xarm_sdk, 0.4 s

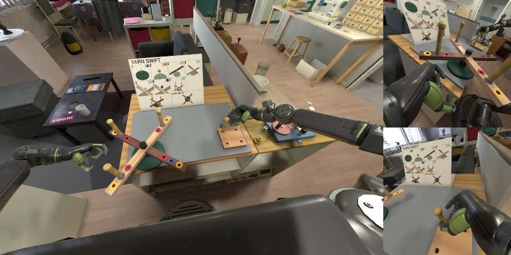R 479 -274 129, 0 71 -70, 100 0 0, 24, tips 15 20 124, 15 74 125, 6 44 74, -10 40 66, -21 39 60. L 375 352 77, -43 -64 -64, -83 56 0, 29, tips 16 -16 107, 16 -77 107, 6 -43 74, -10 -40 66, -21 -39 59. Head -9 53. Camera 95 -11 624, 59 -9 -80, -15 -99 0
right.set_servo_cartesian([478.7, -273.5, 128.5, -179.6, -45.2, 89.7])
right.set_gripper_position(212)
right.move_thumb(15.1, 19.6, 124.0)
right.move_index(15.2, 73.5, 125.3)
right.move_middle(6.4, 43.5, 73.9)
right.move_ring(-9.7, 40.4, 66.2)
right.move_little(-21.2, 39.0, 59.6)
left.set_servo_cartesian([375.3, 352.0, 77.0, -179.9, -50.1, -123.9])
left.set_gripper_position(255)
left.move_thumb(15.8, -16.5, 106.8)
left.move_index(16.0, -77.3, 107.5)
left.move_middle(6.0, -43.4, 74.3)
left.move_ring(-9.7, -40.0, 65.8)
left.move_little(-21.5, -39.4, 59.4)
head.move(-8.8, 53.0)

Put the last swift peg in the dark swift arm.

right.set_servo_cartesian([479.4, -255.2, 109.2, -179.6, -45.2, 89.7])
right.set_gripper_position(134)
right.move_thumb(15.1, 24.2, 124.0)
right.move_index(15.3, 65.8, 125.3)
right.move_middle(6.4, 43.5, 74.0)
right.move_ring(-9.8, 40.5, 65.6)
right.move_little(-21.0, 38.9, 59.6)
left.set_servo_cartesian([375.5, 352.2, 76.8, -179.9, -50.2, -123.9])
left.set_gripper_position(258)
left.move_thumb(15.9, -16.6, 106.8)
left.move_index(15.7, -77.7, 107.4)
left.move_middle(5.8, -43.4, 73.9)
left.move_ring(-9.8, -39.4, 65.8)
left.move_little(-21.3, -39.4, 59.5)
